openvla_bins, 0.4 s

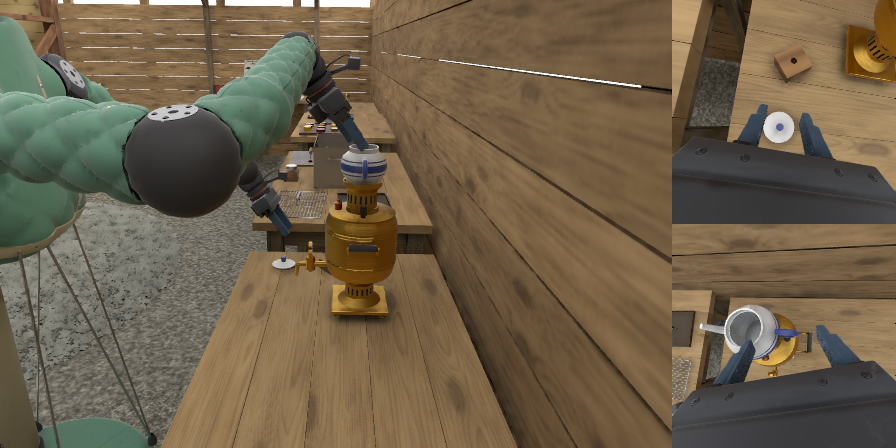R 41 -179 1005, 56 71 42, 25 34 -91, 86. L -147 12 1401, 57 79 24, -9 35 -93, 46. Base. Camera 628, 1 -94 -35

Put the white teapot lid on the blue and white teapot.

116 175 77 128 131 124 255 122 166 139 128 133 131 106 128 128 128
